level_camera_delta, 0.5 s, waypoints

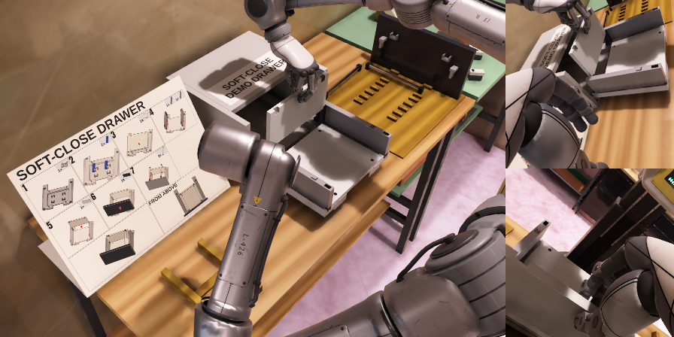R 113 765 1012, -1 100 -5, 73 -3 -68, 7, tips 17 38 134, 26 61 135, 8 61 136, -11 47 60. L -7 713 644, 0 100 0, -13 0 -99, 46, tips 13 -20 134, 25 -82 136, 6 -82 135, -11 -82 131. Base. Camera 976, 0 71 70, 100 0 0

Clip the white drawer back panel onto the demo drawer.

R499542499500500500493t502520492i497491497m498489495r500499500 L499500500500500500499t500500500i500500500r500500500 B500501500
